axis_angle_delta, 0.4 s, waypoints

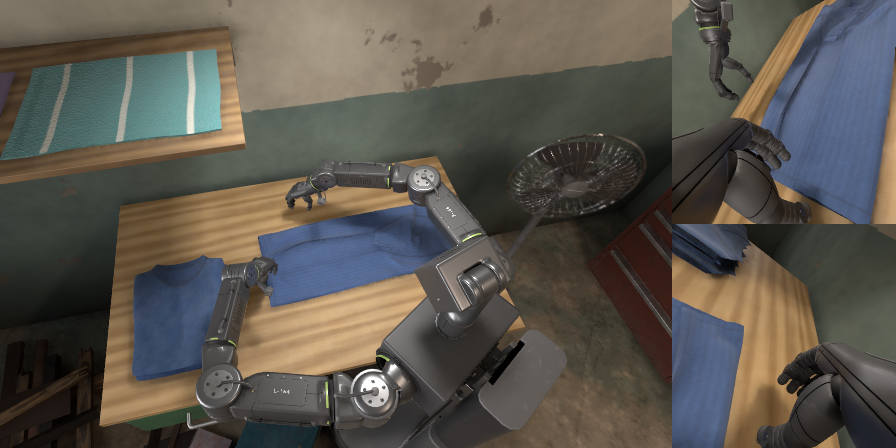R 690 -108 101, 0 0 -100, 81 59 0, 44, tips 12 11 104, 18 68 105, 3 67 105, -10 68 102, -23 70 91. L 543 144 103, -1 0 -100, -42 91 1, 44, tips 13 -11 104, 18 -68 106, 3 -68 105, -10 -68 102, -23 -70 92. Base. Camera 6 404 1202, 41 -41 -82, -69 -73 2

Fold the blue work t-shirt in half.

right position: 0.0 0.0 0.0; rotation: -0.73 -0.67 0.14 0.1; thumb: 0.0 0.0 0.0; index: -0.1 -0.1 0.0; middle: 0.0 0.1 0.0; ring: 0.0 -0.1 0.0; little: 0.0 0.0 0.0
left position: 0.4 -4.5 0.0; rotation: 0.00 -0.09 -1.00 4.8; gripper: 4.5; thumb: 0.0 0.1 0.0; index: 0.0 0.0 0.0; middle: 0.0 0.0 0.0; little: 0.0 0.1 0.0
base: 0.4 0.0 3.7
